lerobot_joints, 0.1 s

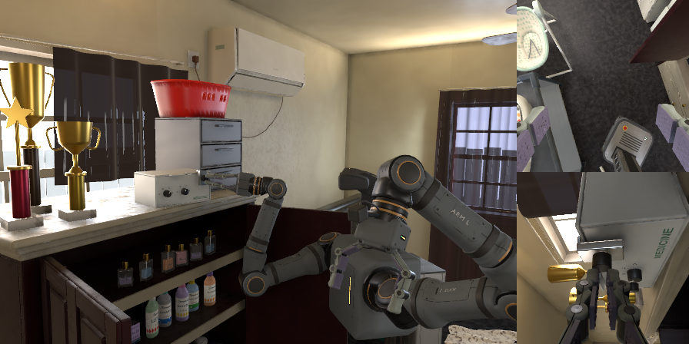R joints 66 0 133 -17 -102 92, 495 -282 593, 95 -30 11, 14 9 -99, 8. L joints 48 121 107 114 -108 -142, 303 465 479, 39 19 -90, 48 -88 2, 106. Torso joints 865. Camera 604 1057 762, -20 -97 -11, -98 20 1
{"right_j1.pos": 66.1, "right_j2.pos": 0.4, "right_j3.pos": 133.0, "right_j4.pos": -17.2, "right_j5.pos": -101.9, "right_j6.pos": 92.3, "right_grip.pos": 7, "left_j1.pos": 48.3, "left_j2.pos": 120.7, "left_j3.pos": 106.7, "left_j4.pos": 114.4, "left_j5.pos": -108.3, "left_j6.pos": -141.8, "left_grip.pos": 100, "t1.pos": 865.1}

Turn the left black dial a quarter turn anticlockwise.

{"right_j1.pos": 66.0, "right_j2.pos": 1.2, "right_j3.pos": 132.8, "right_j4.pos": -16.7, "right_j5.pos": -101.9, "right_j6.pos": 92.9, "right_grip.pos": 8, "left_j1.pos": 47.9, "left_j2.pos": 121.2, "left_j3.pos": 106.7, "left_j4.pos": 114.7, "left_j5.pos": -107.8, "left_j6.pos": -141.8, "left_grip.pos": 100, "t1.pos": 865.1}
